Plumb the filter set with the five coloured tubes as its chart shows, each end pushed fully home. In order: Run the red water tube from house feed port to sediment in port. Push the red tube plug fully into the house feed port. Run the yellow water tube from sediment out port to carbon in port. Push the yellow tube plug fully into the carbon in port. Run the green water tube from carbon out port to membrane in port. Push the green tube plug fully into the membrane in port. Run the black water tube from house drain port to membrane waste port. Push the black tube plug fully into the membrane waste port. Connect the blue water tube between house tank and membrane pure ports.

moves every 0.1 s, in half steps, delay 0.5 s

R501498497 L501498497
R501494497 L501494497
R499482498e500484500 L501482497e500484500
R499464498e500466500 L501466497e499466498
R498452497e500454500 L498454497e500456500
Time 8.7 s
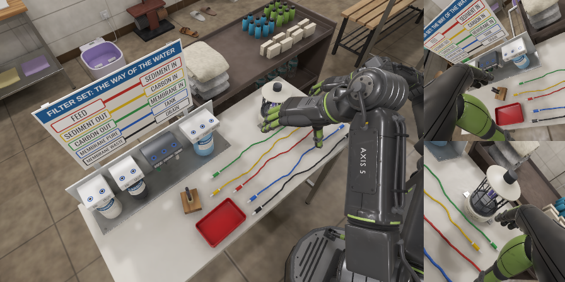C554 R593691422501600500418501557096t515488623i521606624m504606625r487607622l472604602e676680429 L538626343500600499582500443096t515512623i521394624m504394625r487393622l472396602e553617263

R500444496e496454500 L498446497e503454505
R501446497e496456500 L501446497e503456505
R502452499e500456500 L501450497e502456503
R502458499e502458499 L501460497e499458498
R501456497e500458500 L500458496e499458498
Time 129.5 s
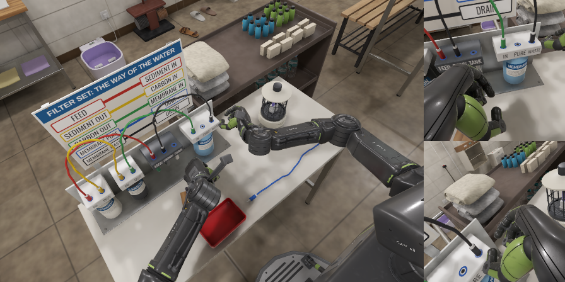C554 R501686404424554536542498591008t517530606i518564608m506543574r490540566l478540559e598677383 L488692354531589534570503428008t518470606i518436608m506457574r490460566l478461559e456653251

R634520513504476456500e641468485 L548524494480502521500
R631522519505476457500e634466471 L547526493480504521500
R628524523505476457500 L544526495480504521500
R626528527503478458500 L544530495479502520500
R624530531503478458500 L542530496481502519500
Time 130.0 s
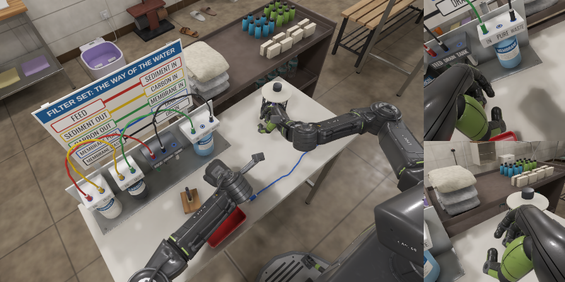C554 R536691402442577526519482597008t517530606i518564608m506543574r490540566l479539559e631671387 L500698352513598517568503427008t518470606i518436608m506457574r490460566l478461559e460649267

R622532532505478457500 L537532496482502520500
R619534536506476456500 L535530496482502520500
R618538537505476455500 L533532497480502521500
R609540535505476455500 L531534498480502521500
R601542535505476455500 L528536497480502521500
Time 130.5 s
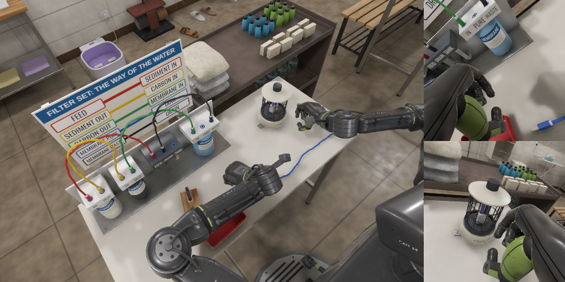C554 R572699409471594520489477597008t517530606i518564608m506543574r490540566l479539559e666663375 L511706350494600498565502424008t518470606i518436608m506457574r490460566l478461559e469647286

R590546533505476455500 L524536497482502520500e555508549
R579546530505476455500 L521536499482504520500
R564546525506476456500 L518534499483504518500
R551548518505476457500 L513534499486502515500e538532528
R533548513504482467500 L508532498492500510500e522542517
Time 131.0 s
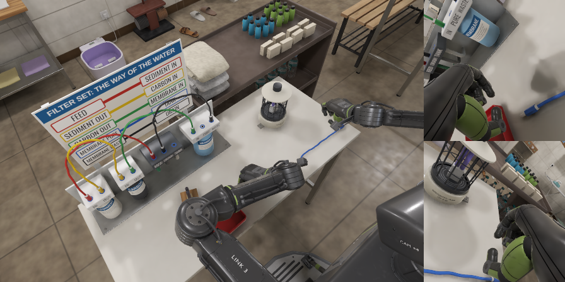C554 R603710419506597522460482590008t517530606i518564608m506543574r490540566l479539559e682657361 L519715349475595481564501423008t518470606i518436608m506457574r490460566l478461559e482649302

R519544508502490480500 L503526498e510536508
R508528502502496492500 L501514497e505518504
Le503508501
hold
hold
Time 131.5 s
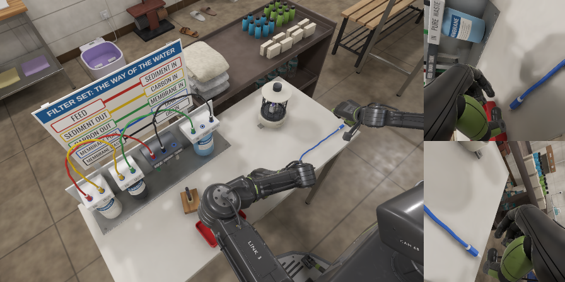C554 R621724426536588530438499578008t517530606i518564608m506543574r490540566l479539559e684657359 L523724349461586469562500421008t518470606i518436608m506457574r490460566l478461559e493656310

hold
hold
R498496497 L496498498
R495496496 L495498496
hold
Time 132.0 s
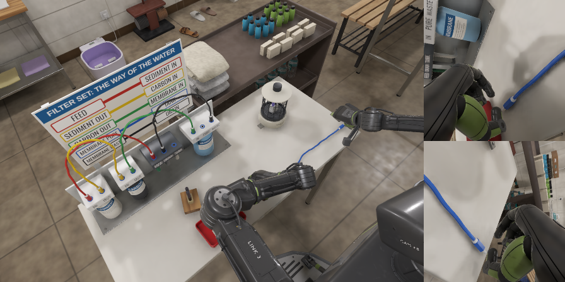C554 R622728427538587531436500577008t517530606i518564608m506543574r490540566l479539559e683658360 L523726349461586469562500421008t518470606i518436608m506457574r490460566l478461559e493658310

R498496497
L499498498
hold
R498502497 L500504500
R494518494500502500500 L505520504500502500500e507528503
R493534492 L509534507498504501500e508550502
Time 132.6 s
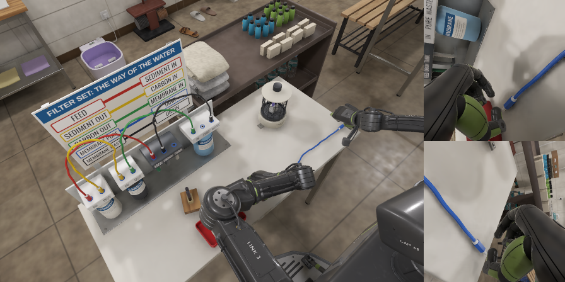C554 R621727427538587531436500577008t517530606i518564608m506543574r490540566l479539559e683658360 L522726349461586469562500421008t518470606i518436608m506457574r490460566l478461559e493658310

R494536494499504498500 L505540504498504501500e506556499
R495532496 L501534502501504502500e504550495
R497526495 L501528497e500544493
R500514496 L501518497
R500506496
R500504496500500500500
